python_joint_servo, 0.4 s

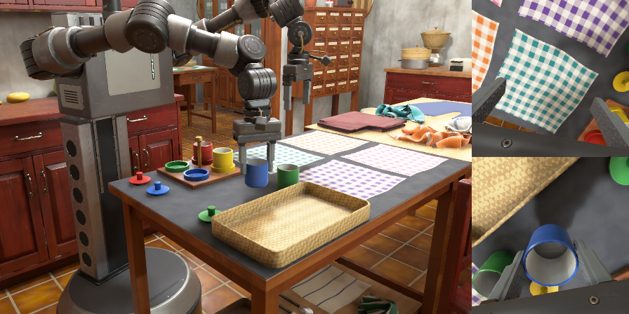R joints 106 -8 -135 54 -58 40 -166, 650 -65 86, 0 0 -100, -60 -80 0, 59. L joints 121 24 -124 85 -72 30 148, 588 255 196, 0 0 -100, 0 -100 0, 110. Torso joints 642. Base. Camera 1182 -866 418, -57 76 -30, 80 59 -1
right.servo_j([1.853, -0.138, -2.359, 0.944, -1.006, 0.694, -2.893])
right.gripper.move(0.059)
left.servo_j([2.119, 0.410, -2.170, 1.488, -1.255, 0.526, 2.581])
left.gripper.move(0.110)
torso.move(0.642)
base.move(0.000, 0.000, 0.000)

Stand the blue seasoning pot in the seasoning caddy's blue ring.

right.servo_j([1.981, 0.004, -2.188, 1.349, -1.046, 0.533, -2.750])
right.gripper.move(0.049)
